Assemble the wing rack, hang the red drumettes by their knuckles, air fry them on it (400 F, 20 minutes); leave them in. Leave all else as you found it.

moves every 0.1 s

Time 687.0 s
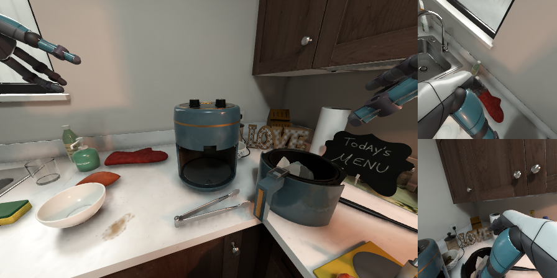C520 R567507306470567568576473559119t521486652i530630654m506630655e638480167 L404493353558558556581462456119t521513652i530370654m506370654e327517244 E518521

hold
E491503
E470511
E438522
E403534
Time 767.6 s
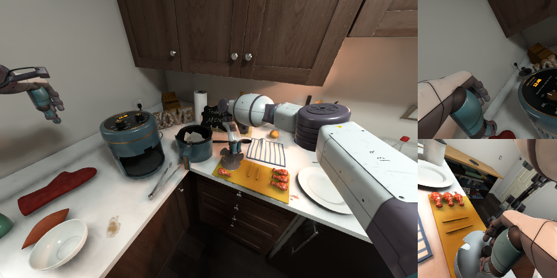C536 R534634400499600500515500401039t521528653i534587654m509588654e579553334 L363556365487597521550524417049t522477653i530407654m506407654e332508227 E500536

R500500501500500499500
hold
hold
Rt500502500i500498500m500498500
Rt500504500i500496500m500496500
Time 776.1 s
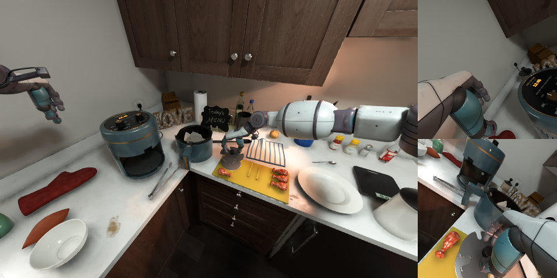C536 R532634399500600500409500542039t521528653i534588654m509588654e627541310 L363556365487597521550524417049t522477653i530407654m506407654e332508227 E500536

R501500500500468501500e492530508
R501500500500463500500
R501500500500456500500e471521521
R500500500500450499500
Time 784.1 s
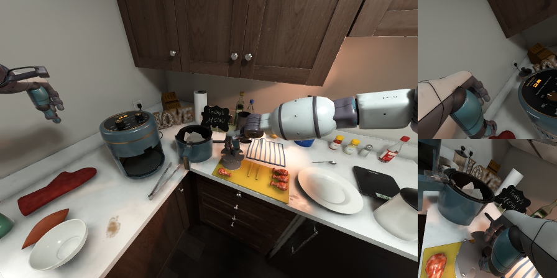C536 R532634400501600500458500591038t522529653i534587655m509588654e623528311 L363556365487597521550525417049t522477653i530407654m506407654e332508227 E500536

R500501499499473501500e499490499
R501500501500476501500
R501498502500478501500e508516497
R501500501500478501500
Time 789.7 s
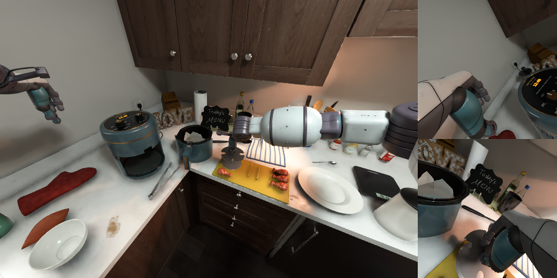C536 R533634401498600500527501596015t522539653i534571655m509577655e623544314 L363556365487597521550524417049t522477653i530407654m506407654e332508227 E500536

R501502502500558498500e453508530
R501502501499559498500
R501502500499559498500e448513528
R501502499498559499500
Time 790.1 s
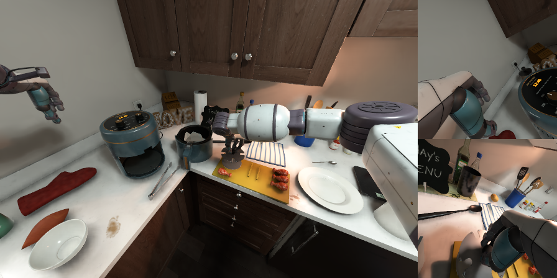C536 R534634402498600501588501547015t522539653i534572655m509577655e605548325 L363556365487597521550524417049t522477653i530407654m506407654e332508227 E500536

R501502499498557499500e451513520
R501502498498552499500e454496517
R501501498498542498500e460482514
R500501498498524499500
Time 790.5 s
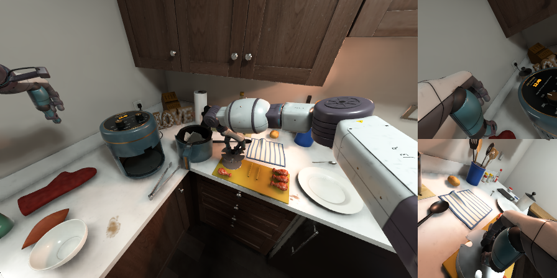C536 R535634402500600501599500483015t522539653i535572655m509577655e588547332 L363556365487597521550524417049t522477653i530407654m506407654e332508227 E500536

hold
R500501499499501500500
hold
hold
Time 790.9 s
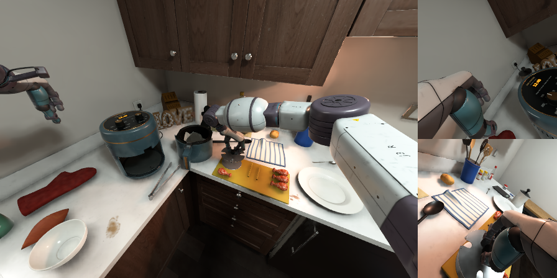C536 R534634402500600500598500480015t522539653i535572655m509577655e586547332 L363556365487597521550524417049t522477653i530407654m506407654e332508227 E500536

R500501499
Rt502525491i497489495m499487494
Rt501511497i499495498m500494498e498495500
R500500499t500499500i501500500m501500500e497491500
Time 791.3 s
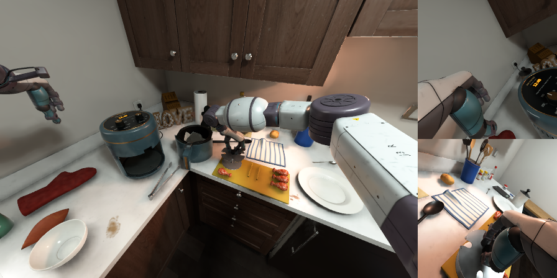C536 R535634402500600500598500481016t522538653i535572654m509577655e586546333 L363556365487597521550524417049t522477653i530407654m506407654e332508227 E500536

R500499499i500501500m500501500e496489501
R500499500e497490501
R499499500500489500500t500500499i499501500m500501500e503487499
R499499501500474500500t500499500i500502500m500502500
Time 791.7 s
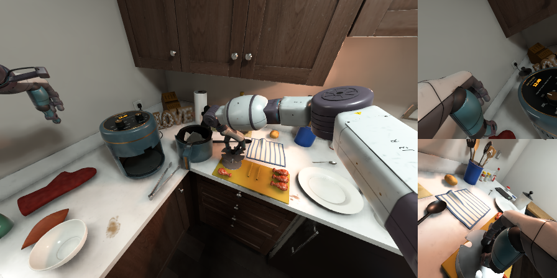C536 R534634402500600500599500490019t522537653i535574655m509579655e585542332 L363556365487597521550524417049t522477653i530407654m506407654e332508226 E500536

R499499500500459500500t500495500i500506500m500506500
R500500499500451500500t499492500i500514499m500510499
R499501499500447501500t499492500i499512500
R499500500501447501500t499496500m500503500
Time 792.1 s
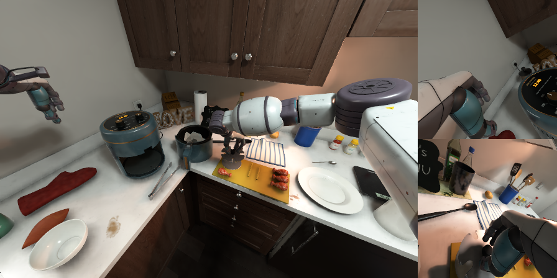C536 R534634402500600499584500554038t521529653i534587654m509589654e597536328 L363556365488597521550524417049t522477653i530407654m506407654e332508227 E500536

R499500499501450501500e543489479
R500500499501455501500
R500499499500469501500
R500500499500486501500
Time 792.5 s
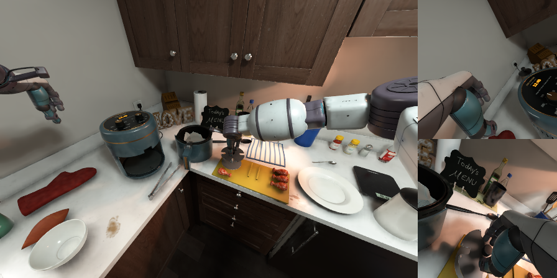C536 R533634401501600499545500589039t521528653i534588655m509588655e611533321 L363556365487597521550524417049t522477653i530407654m506407654e331508227 E500536

R499500501
hold
hold
hold
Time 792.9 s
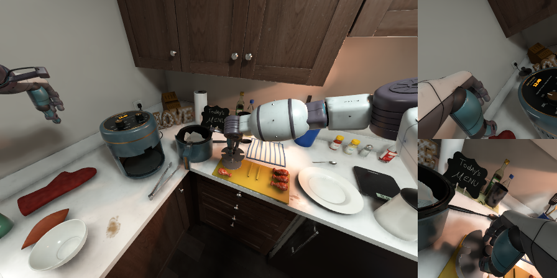C536 R533634401500600500544500590039t521528653i534588655m509588655e612533320 L363556365487597521550524417049t522477653i530407654m506407654e332508226 E500536

R501500501m500499500
R500500502t500504500i500496500m500496500
Ri500495500m500495500
R499500501500502500500t500504500i500495500m500495500e496497502
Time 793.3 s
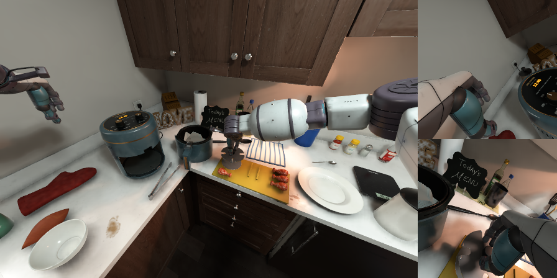C536 R533634402500600500545500589031t521532653i534584655m509584655e612534320 L363556365487597521550524417049t522477653i530407654m506407654e332508227 E500536

R500502501500515500500t500504500i500495500m500495500e486500508
R501503501500531500500i500495500m500495500
R500504500500544500500t500503500i500495500m500495500e463511519
R500503501500551500500t500498500i500495500m500495500e458513521
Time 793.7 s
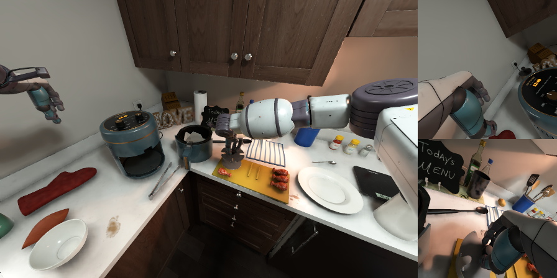C536 R534635402499600500579501561023t521534653i534578655m509578655e604536325 L363556365487597521550524417049t522477653i530407654m506407654e332508227 E500536

R500501501499553499500i500495500m500495500
R501502499498553499500i500495500m500500499e459521517
R501500499499549499500i500495500
R501500499499542499500i500495500
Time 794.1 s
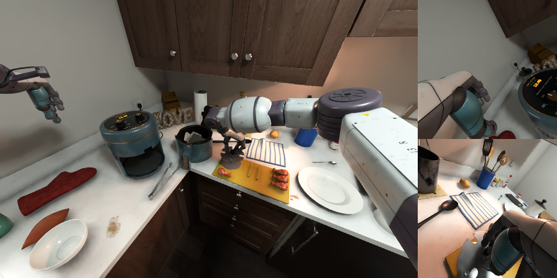C536 R534635403499600501600501496022t521532653i534572655m509578655e589542331 L363556365487597521550524417049t522477653i530407654m506407654e332508227 E500536

R501502498499526499500i500495500
Ri500494500
Rt500502500i500498500
R499500500t501512498i499496498m500495498
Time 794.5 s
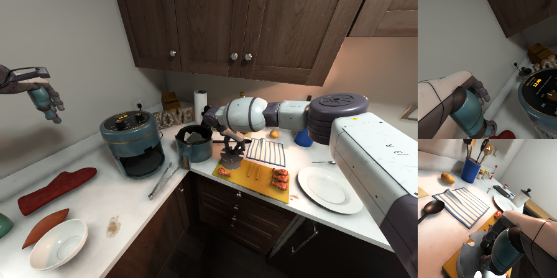C536 R534636402500600500598500481019t521533653i534566655m509578654e585546333 L363556365487597521550524417049t522477653i530407654m506407654e332508227 E500536

Rt502524494i498491496m499489496
Rt502525492i497490495m499488495
Rt502522493m499487495
Rt501514496i499494498m500491497
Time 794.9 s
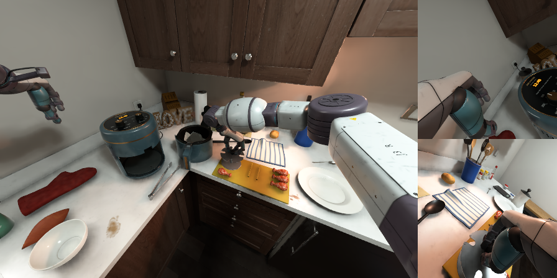C536 R534636402500600500598500481012t522538652i532564653m508577654e585546333 L363556365487597521550524417049t522477653i530407654m506407654e332508227 E500536

R500498500t500503499i501499500m500498499
R500496500t500499500i501501500m500501500
R500496500t500499500
R500496500500496500500t500499500i500501500m500501500
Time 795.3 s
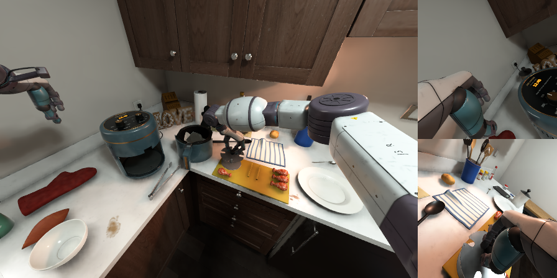C536 R534634403500600500598500481015t522536653i534565653m508579655e585546333 L363556365487597521550524417049t522477653i530407654m506407654e332508227 E500536

R500498500500482500500t500499500i500502500e510488497
R500500500500467500500t500496500i500504500m500503499
R500500500500455500500t500492501i500511501m500507500e529479490
R499501499500449500500t500490500i500517501m500508500
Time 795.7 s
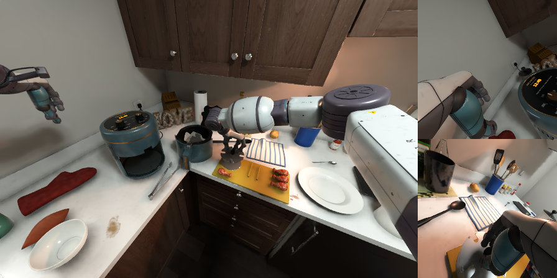C536 R534634403500600499596500528027t522531653i534573654m508584654e591540330 L363556365488597521550524417049t522477653i530407654m506407654e332508226 E500536

R499500499501446501500t500493500i500517501e541481482
R499500499501447501500t500497500m501502500
R500499499501452501500t500501500e541488479
R500501498500462501500t500502500
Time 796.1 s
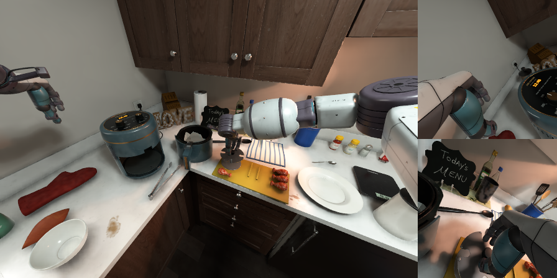C536 R533634402501600500555500583040t522527653i534587655m509588654e606534323 L363556365488597521550524417049t522477653i530407654m506407654e332508227 E500536

R500500499500478501500t500502500
hold
R499500501
hold
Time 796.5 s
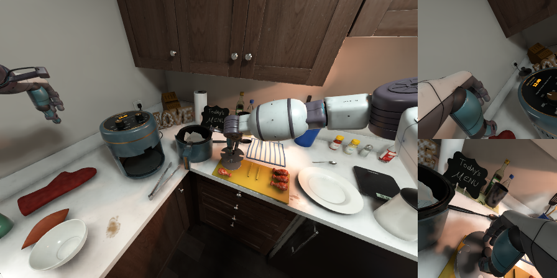C536 R533634402500600500544500590039t522528653i534587655m509588654e612533320 L363556365487597521550524417049t522477653i530407654m506407654e332508227 E500536

hold
R499500499t499503500i500496500m500496500
R497500498t499504500i500495500m500495500
R497500498t500504500i500495500
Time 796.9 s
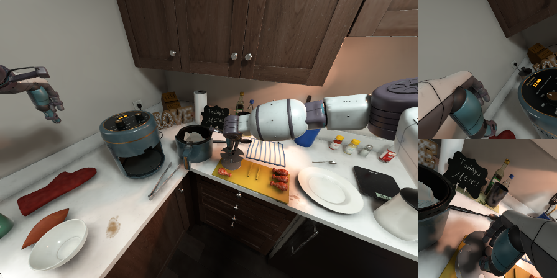C536 R532634401500600500545500589032t521531653i534583655m509584654e611534320 L363556365487597521550524417049t522477653i530407654m506407654e332508227 E500536

Rt500504500i500495500m500495500
R500501500500511500500t500503500i500495500m500495500e491500505
R501502501500526500500t500503500i500495500m500495500
R500503501500540500500t500499500i500495500m500495500e465508518
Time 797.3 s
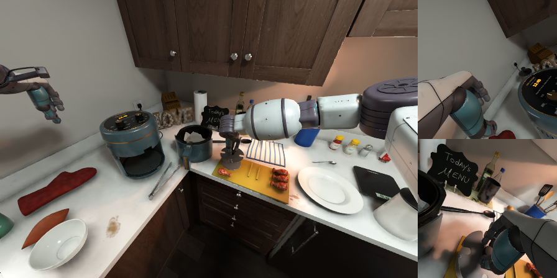C536 R532635402499600500563500577023t521534653i534577655m509578654e608534323 L363556365487597521550524417049t522477653i530407654m506407654e331508227 E500536

R499504501500549500500i500495500m500495500
R499502501500553499500i500495500m499500500e456516520
R500503499499554499500i500495500
R501500499499551499500i500495500e462518515
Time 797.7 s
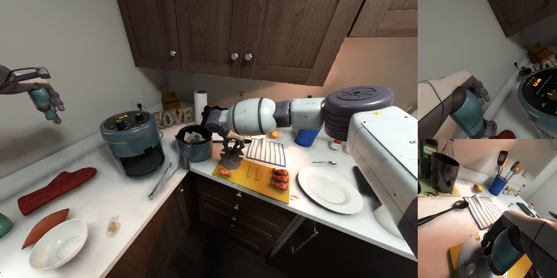C536 R533636402499600501599501516021t521532653i534571655m509578655e593541330 L363557365487597521550524417049t522477653i530407654m506407654e332508227 E500536

R501500499499545499500i500494500
R500500499499531499500i500494500
Rt501508499i499497499m500496499
Rt502519496i498494497m500491497
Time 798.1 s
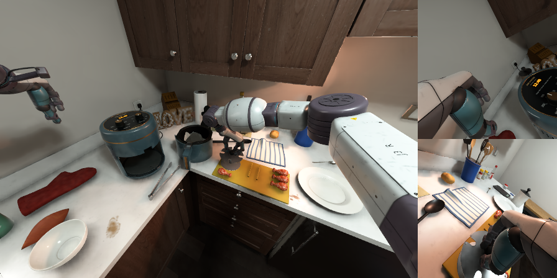C536 R533636402500600500598500481015t522536653i533565654m509578655e585546333 L363556365487597521550524417049t522477653i530407654m506407654e332508227 E500536

Rt503528491i497491494m500487494
Rt502525491i498491495m499486494
Rt501524492i499492497m499483493
hold
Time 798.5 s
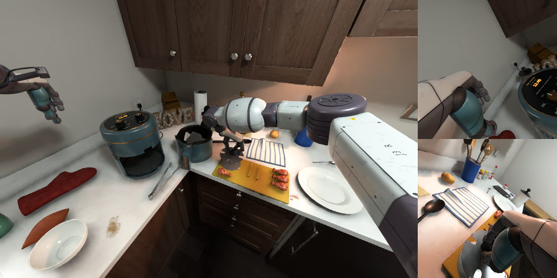C536 R533636402500600500598500481007t523541652i532560652m509578654e584546333 L363556365487597521550524417049t522477653i530407654m506407654e332508227 E500536

Rt500523492
Rt500522492
R500498500500501500500t500510497i499498499m500492497
Rt500499500i500501500m500499500
R500497500i500502500m500501500
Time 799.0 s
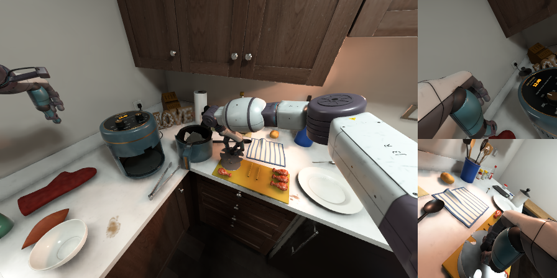C536 R533635402500600500598500480009t523540652i532560652m509579655e584546333 L363556365487597521550524417049t522477653i530407654m506407654e332508227 E500536

R500496500
R500496500t500500499i500502500m500500499e500493500
R500497499500499500500t500498500i500502500m500501499e499489500
R499498499500488500500t500494500i501508501m500505499e502480499
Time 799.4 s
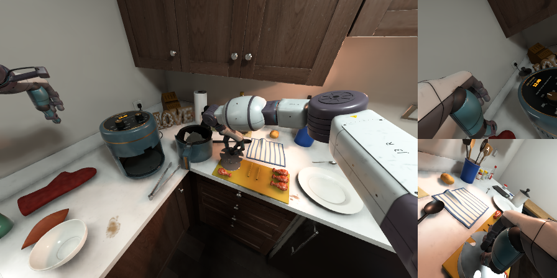C536 R533634402500600500598500480012t523538652i533562652m509580655e584544333 L363556365487597521550524417049t522477653i530407654m506407654e332508227 E500536

R499498499500473500500t499489501i502513502m500508500
R499499498500458500500t498487501i501524502m500510500e524477491
R500501497500449500500t498492501i500520502e537485486
R500499498500445501500m500502500
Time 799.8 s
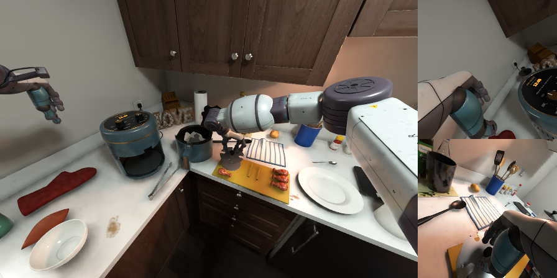C536 R533634401501600500595500531041t522526653i534584654m509591655e592536330 L363556365488597521550524417049t522477653i530407654m506407654e332508226 E500536

R501501498500444501500t500501500m500499500e548489479
R501500499501444501500i500502500
R501500499501444501500t500501500e550490473
R501500499500444501500e548493471
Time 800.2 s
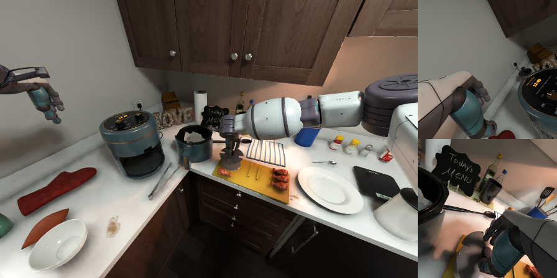C536 R532634401501600499547500588042t522527653i534589654m509590655e610531321 L363556365488597521550524417049t522477653i530407654m506407654e332508226 E500536

R501499500500444502500e542494472
R501499501501449502500
R501499501501457502500e523494483
R500501501500463502500
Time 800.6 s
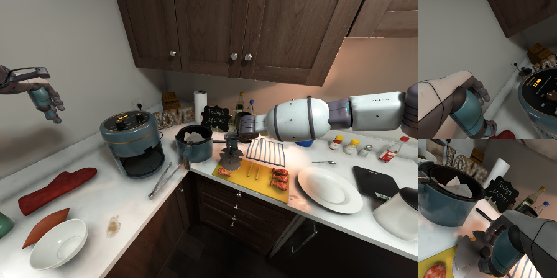C536 R533634401501600500479500598042t522526653i534589654m509590655e622529313 L363556365487597521550524417049t522477653i530407654m506407654e331508227 E500536

R499499502500467502500e504488495
R499499502500472501500
R500499501500477501500
R500499501500479501500
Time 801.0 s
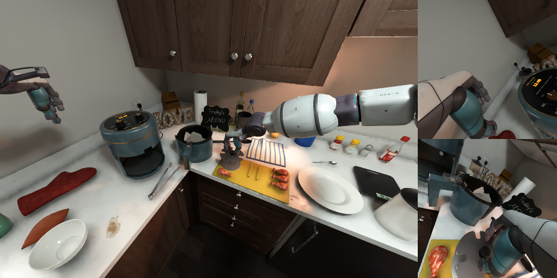C536 R533634401501600500442500581042t522526653i534589654m509590655e623525311 L363556365487597521550524417049t522477653i530407654m506407654e332508226 E500536

R500499501500484501500
R501500501500492501500
hold
hold
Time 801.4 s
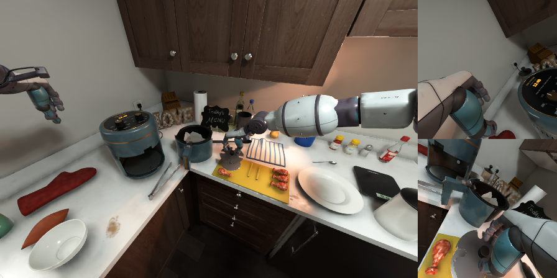C536 R532634401500600500431500572042t522526653i534589654m509590655e624528310 L363556365487597521550524417049t522477653i530407654m506407654e331508226 E500536

hold
R499500497t500502500i500498500m500497500e504506498
R499501495t500503500i500499500m500498500e506509497
R499502494t501511498i500496499m500495498e506510497
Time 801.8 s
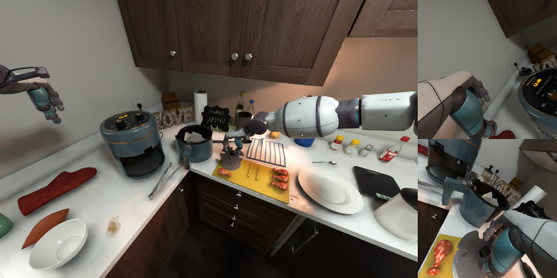C536 R532634400500600500431500572039t522528653i534588654m509588655e626530310 L363556365487597521550524417049t522477653i530407654m506407654e332508227 E500536

R499501496t499500500i500501500m500499500e504508498
Rt500505499i500497500m500497499e502505499
R499501499t499496501i500500501m500501501
hold
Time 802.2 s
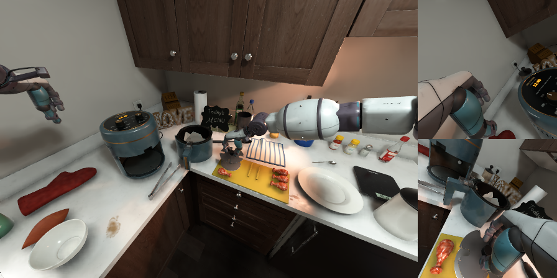C536 R532634399500600500431500572033t522532653i534586654m509585654e627532309 L363556365487597521550524417049t522477653i530407654m506407654e332508227 E500536

Rm500502501
hold
Rt500504500i500496500m500497500
Rt500506500i500494500m500495500
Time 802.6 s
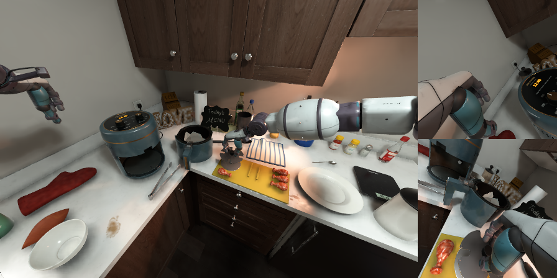C536 R532634399500600500431500572033t521531653i534585655m509585655e627532309 L363556365487597521550524417049t522477653i530407654m506407654e332508227 E500536

Ri500494500m500495500
Rt500504500i500494500m500495500
Rt500499500i500494500m500495500
Ri500494500m500495500
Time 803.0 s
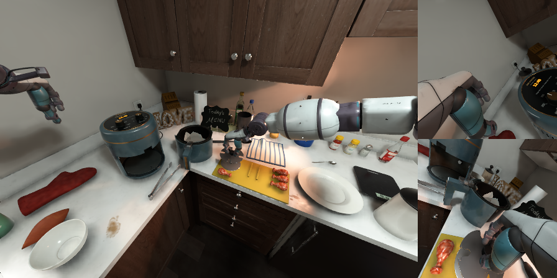C536 R532634399500600500431500572023t521534654i534577655m509579655e627532309 L363556365487597521550524417049t522477653i530407654m506407654e332508227 E500536

Ri500494500m500495500
Ri500494500m500495500
Ri500494500m500499500
hold
